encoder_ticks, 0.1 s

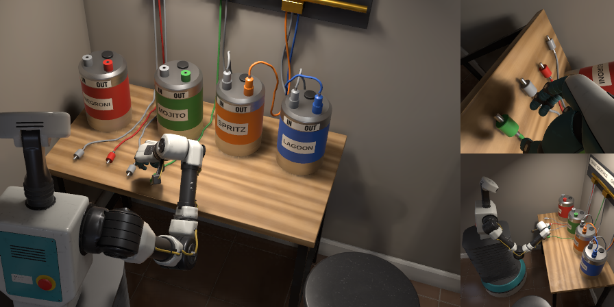R joints 38 17 102 -131 94 108, 554 -126 790, 40 -7 -91, 18 98 0, 39, tips 15 19 124, 24 74 125, 6 74 125, -10 40 66, -21 39 60. Torso joints 180. Base. Camera -834 -558 2242, 71 9 -69, 15 -99 3
2486,2237,3204,556,3119,3275,39,15,19,124,24,74,125,6,74,125,-10,40,66,-21,39,60,180,0,0,2048

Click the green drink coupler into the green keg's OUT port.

2470,2236,3185,553,3092,3251,39,15,19,125,24,75,126,5,73,125,-10,40,66,-21,39,59,180,0,0,2048
